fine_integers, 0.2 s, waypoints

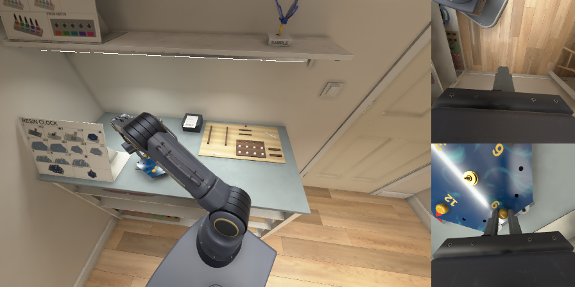R 616 -212 50, -7 0 -100, 6 100 -1, 19. L 171 380 251, 1 0 -100, -48 88 -1, 0. Base. Head -54 49. Camera 17 -63 687, 39 -53 -75, -81 -59 0
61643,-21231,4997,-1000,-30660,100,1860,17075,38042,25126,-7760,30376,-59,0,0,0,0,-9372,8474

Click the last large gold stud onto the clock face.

61609,-21193,4810,-1006,-30632,71,0,17140,38030,25133,-7760,30373,-34,0,0,1,0,-9348,8474
